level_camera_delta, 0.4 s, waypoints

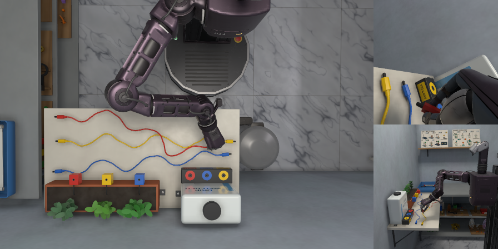R 126 1119 -95, -7 93 -37, 58 -27 -77, 4, tips 14 27 104, 13 49 106, 5 38 52, -8 36 47, -18 35 43. Base. Camera 1207, 2 100 -2, 100 -2 0

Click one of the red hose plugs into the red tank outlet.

R455493434471473541496t501510497i502490496m500500500r500500500l500500501 B500500500
